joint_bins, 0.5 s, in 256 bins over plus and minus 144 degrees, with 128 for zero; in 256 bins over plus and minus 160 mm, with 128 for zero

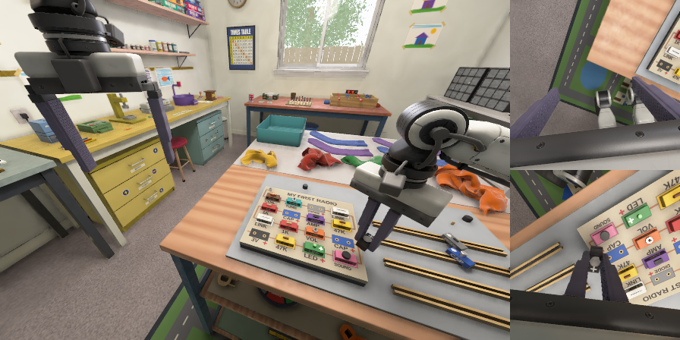R joints 87 74 -67 126 -78 107 -56, 336 -318 97, -1 0 -100, 94 34 -1, 19. L joints 139 19 -121 70 -44 97 -139, 487 147 277, 0 0 -100, 0 -100 0, 128. Torso joints 199. Base. Camera 157 -20 430, 83 -19 -53, -22 -97 0

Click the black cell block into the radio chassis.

135 103 118 116 126 124 167 0 128 128 128 128 128 128 128 255 128 128 128 128
